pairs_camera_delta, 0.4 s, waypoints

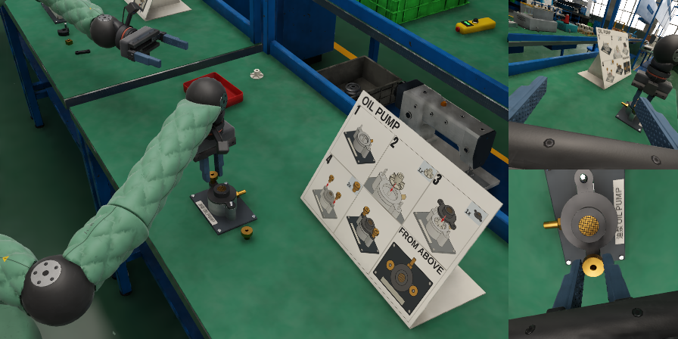R -98 9 1400, 2 78 63, -80 39 -46, 25. L -217 -299 1538, 87 35 -33, -48 52 -71, 110. Camera 966, -1 -78 -63

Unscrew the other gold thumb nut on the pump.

R: position x=-1 y=+0 z=+0 rotation rx=-0.5 ry=-40.0 rz=-32.2 grip=-25 | L: position x=+0 y=+0 z=+0 rotation rx=+0.0 ry=+0.0 rz=-0.1
